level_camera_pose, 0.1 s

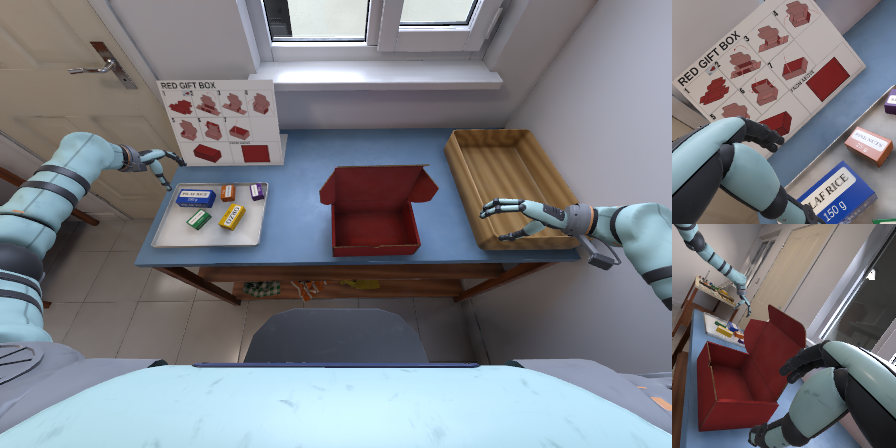R 362 446 251, -54 84 6, -67 -47 58, 59, tips 13 3 104, 18 75 105, 4 76 105. L -484 514 465, 17 99 -2, -7 -1 -100, 81, tips 12 9 103, 17 -88 104, 3 -88 105. Base. Head 0 56. Camera 1409, 0 87 50, 100 0 0
R591611313446584506433453558059t500500500i500500500m500500500 L379628366517599498493499400081t500500500i500500500m500500500 B500500500 E500500

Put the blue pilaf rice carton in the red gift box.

R591616313446584506433453558059i500500501m500499500 L379634366517599498493499400081i500501500
